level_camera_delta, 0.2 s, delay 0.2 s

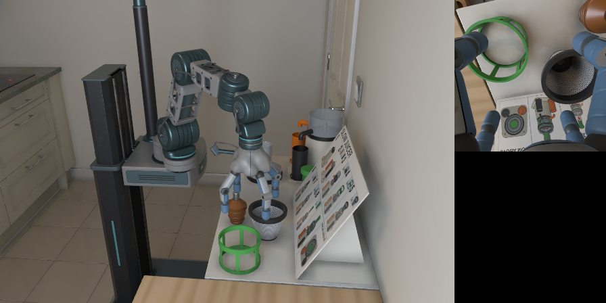R 48 600 990, 0 100 1, 89 0 46, 132, tips 0 -76 158, 76 0 158, 0 76 158, -76 0 158. Base. Camera 761, -1 42 91, 100 2 0

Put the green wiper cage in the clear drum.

R467515449499501500497t500500500i500500500m500500500r500500500 B500500500
